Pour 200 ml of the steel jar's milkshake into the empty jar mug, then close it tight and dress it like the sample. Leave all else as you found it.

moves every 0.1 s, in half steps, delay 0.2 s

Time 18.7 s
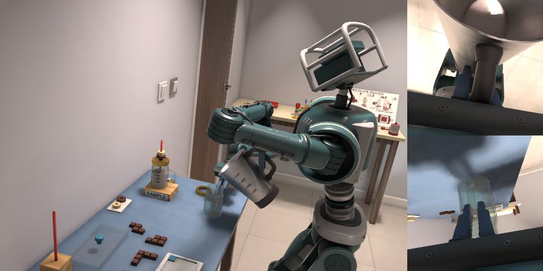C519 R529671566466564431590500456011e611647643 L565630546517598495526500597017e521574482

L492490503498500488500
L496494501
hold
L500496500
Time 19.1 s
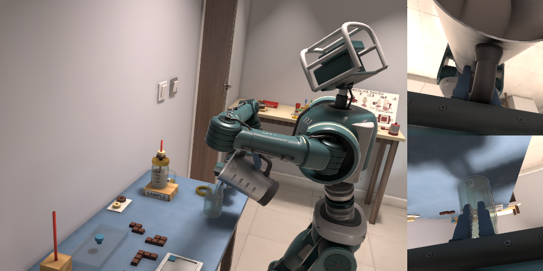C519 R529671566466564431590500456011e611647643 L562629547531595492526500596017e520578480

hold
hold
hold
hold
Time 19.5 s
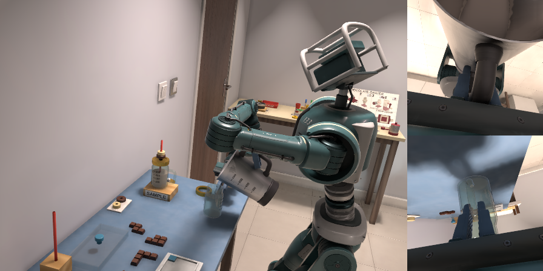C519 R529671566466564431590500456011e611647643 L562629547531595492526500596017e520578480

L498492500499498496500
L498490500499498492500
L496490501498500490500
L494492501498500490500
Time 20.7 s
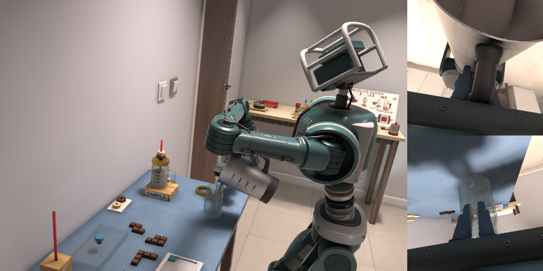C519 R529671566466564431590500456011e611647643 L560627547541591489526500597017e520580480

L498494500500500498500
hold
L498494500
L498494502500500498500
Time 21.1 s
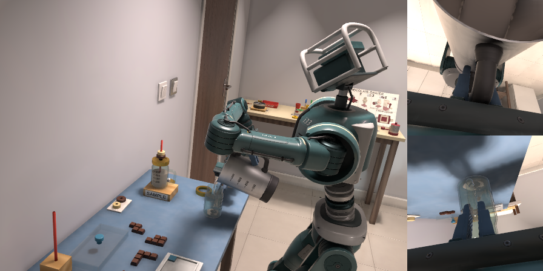C519 R529671566466564431590500456011e611647643 L559626547543590489526499597017e520580479

L498494502499500496500
hold
L498494500
L498494500500500498500
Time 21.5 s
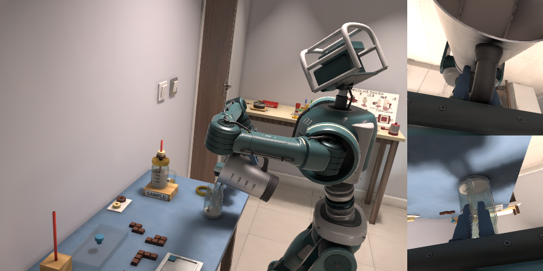C519 R529671566466564431590500456011e611647643 L559626547544589489526499597017e520580480

L498494500
L498494500497500496500
hold
L498494500
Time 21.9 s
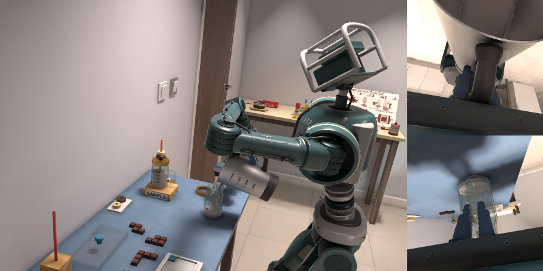C519 R529671566466564431590500456011e611647643 L559626547545589488526499597017e520580480

L498494500500500498500
L498494500499500496500
hold
L498494500
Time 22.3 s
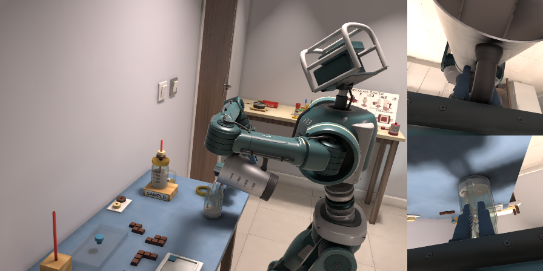C519 R529671566466564431590500456011e611647643 L558625548546588488526500597017e520580480

L498492500500500498500
L498494500499500496500
hold
hold
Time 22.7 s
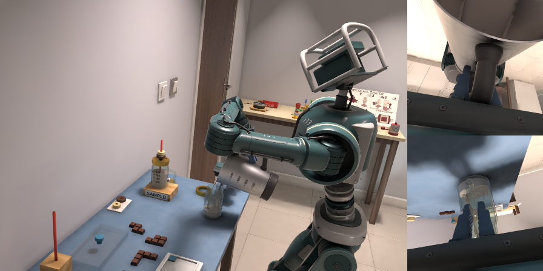C519 R529671566466564431590500456011e611647643 L558625548547587487526500597017e520581480

hold
hold
L496492503499500496500
L494490503501500494500
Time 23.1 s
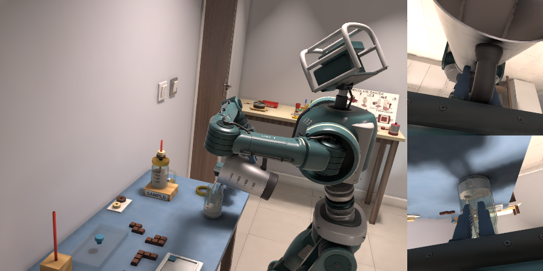C519 R529671566466564431590500456011e611647643 L558625548548587487526500597017e520581480

L494490503499500492500
L494490501499500492500
L494492503499500492500
L494492503499500494500
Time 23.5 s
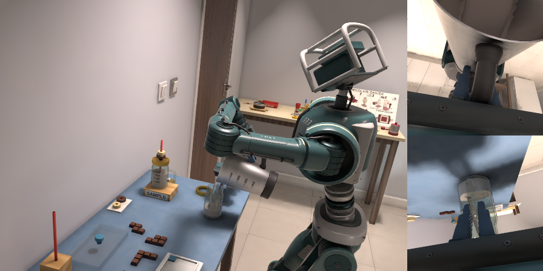C519 R529671566466564431590500456011e611647643 L557624548551585487526499597017e520582480

hold
hold
hold
hold
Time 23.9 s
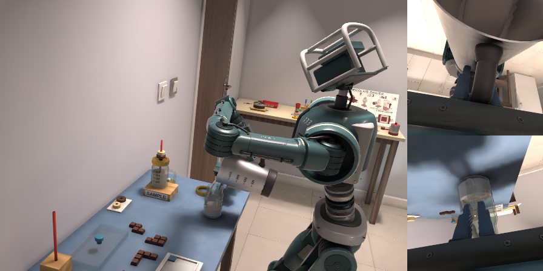C519 R529671566466564431590500456011e611647643 L556623549554583486526499597017e519582481

L500496498499500496500
L497496496
L498496498497500496500
L498496500497500496500
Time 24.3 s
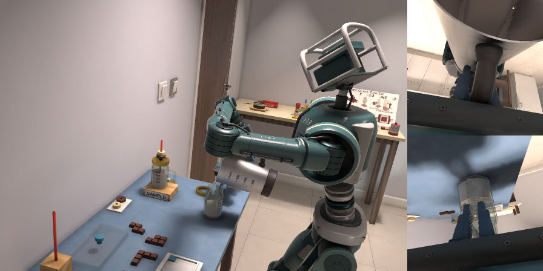C519 R529671566466564431590500456011e611647643 L556623548554583486526499597017e519582481

hold
L498496500
hold
hold
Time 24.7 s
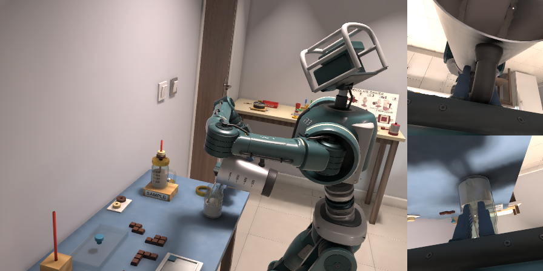C519 R529671566466564431590500456011e611647643 L556623548556582485526500597017e519583481

hold
hold
hold
hold
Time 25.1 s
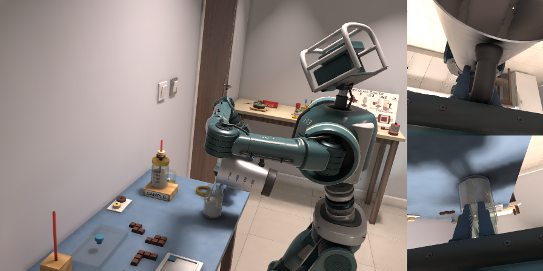C519 R529671566466564431590500456011e611647643 L555623548556582485526500597017e519583481

hold
hold
hold
hold
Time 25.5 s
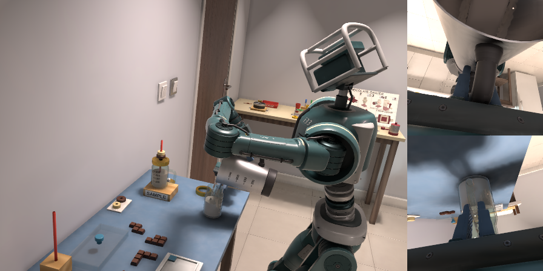C519 R529671566466564431590500456011e611647643 L555623548556582485526500597017e519583481

L506500499501500504500
L512506498504500509500
L518512497505500517500
L524518496507500525500e502478489
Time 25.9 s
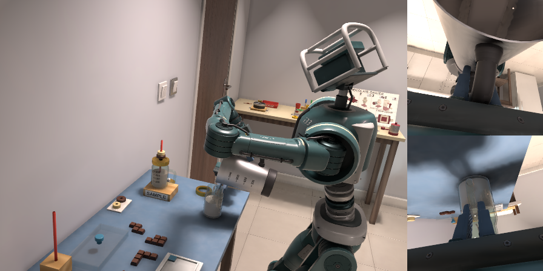C519 R529671566466564431590500456011e611647643 L556623548554583485526500597017e519583481

L529520493508500533500
L529518493508500535500
L527514493508500535500
L525508493508500535500
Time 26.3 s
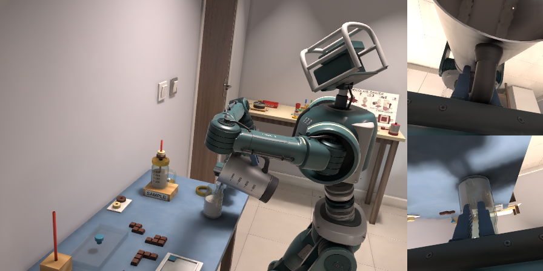C519 R529671566466564431590500456011e611647643 L561627547537592491526499597017e520579479

L519496495508500535500
L509482494508500533500
L487460496510500531500e516446501
L465442496507502529500e517448483
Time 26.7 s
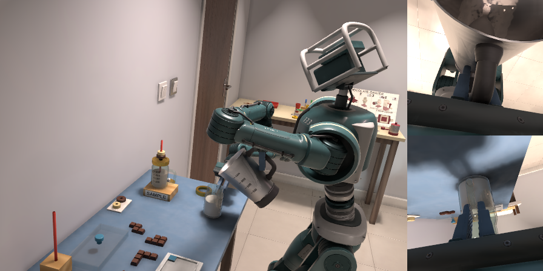C519 R529671566466564431590500456011e611647643 L566630545511599498526499597017e521572482

L437436497507502527500e518460464
L416440497506502523500e516476451
L402456495506500523500e511492445
L393474494507500525500e507506448
